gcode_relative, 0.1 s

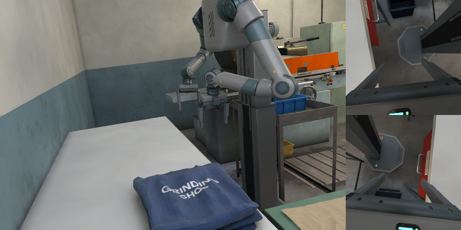R 193 -319 883, 12 34 -93, 99 0 12, 128. L 191 117 883, 0 -19 -98, -100 0 0, 128. Base. Camera 683 1445 1287, -20 -95 -23, -97 23 -11

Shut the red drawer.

M2
